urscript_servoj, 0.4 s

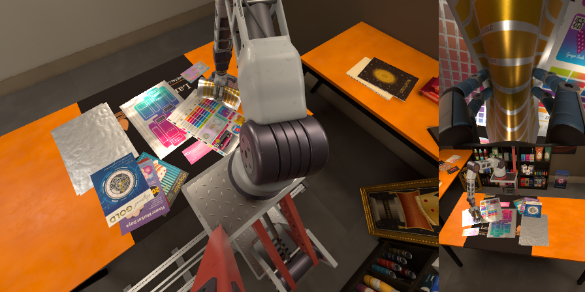R joints 25 64 96 0 20 -150, 725 -244 19, 0 0 -100, -56 83 0, 77, tips 18 -48 147, 18 44 147, -18 45 147, -18 -45 147. Torso joints 527. Base. Camera 189 156 725, 32 -23 -92, -59 -81 0
servoj([0.4450, 1.1167, 1.6671, 0.0087, 0.3553, -2.6172])
rq_move(100)
set_thumb([0.018, -0.048, 0.147])
set_index([0.018, 0.044, 0.147])
set_middle([-0.018, 0.045, 0.147])
set_ring([-0.018, -0.045, 0.147])
set_torso([0.527])
set_base([0.000, 0.000, 0.0000])

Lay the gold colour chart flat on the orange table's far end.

servoj([0.4442, 1.1141, 1.6704, -0.0020, 0.3538, -2.6059])
rq_move(133)
set_thumb([0.018, -0.047, 0.147])
set_index([0.018, 0.038, 0.147])
set_middle([-0.018, 0.039, 0.147])
set_ring([-0.018, -0.039, 0.147])
set_base([0.000, 0.000, -0.0001])
